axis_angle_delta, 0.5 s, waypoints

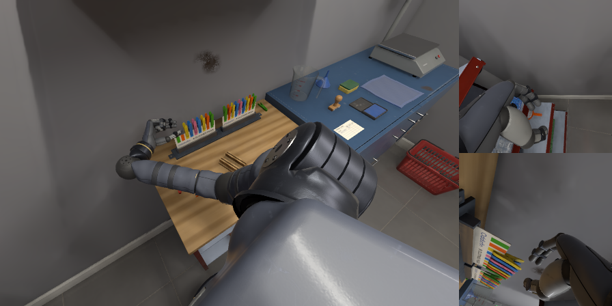R 536 -397 159, -39 -92 -10, 92 -39 5, 30, tips 15 23 125, 24 67 126, 7 68 125, -10 43 57, -22 41 51. L 552 350 210, 0 0 -100, -98 -19 0, 36, tips 15 -21 124, 24 -72 125, 6 -73 125, -10 -40 66, -21 -39 60. Base. Head -58 52. Camera 91 -63 664, 33 -53 -79, -85 -53 0

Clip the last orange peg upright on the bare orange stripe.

right position: 8.6 5.5 -0.5; rotation: 0.44 -0.03 0.90 36.2; gripper: 3.7; thumb: 0.0 -0.3 0.0; index: 0.0 0.5 0.0; middle: 0.0 0.4 0.0; ring: 0.0 -0.2 0.8; little: 0.1 -0.2 0.8
left position: -0.1 0.0 0.1; rotation: -0.20 -0.74 0.64 0.3; gripper: 3.6; thumb: 0.0 0.1 0.0; index: 0.0 0.0 0.0; middle: 0.0 0.0 0.0; ring: 0.0 0.0 0.0; little: 0.0 0.0 0.0
base: 0.0 0.0 -0.1
head: 0.4 0.0
